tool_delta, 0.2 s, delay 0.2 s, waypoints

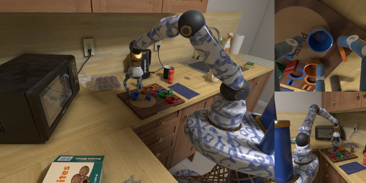R 3 458 840, 0 100 0, -55 0 84, 68, tips 0 -42 147, 37 21 147, -36 21 147. Base. Camera 543, 2 49 87, 100 -4 0

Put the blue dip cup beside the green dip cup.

R500500510500500500501t500500500i500500500m500500500 B500500500
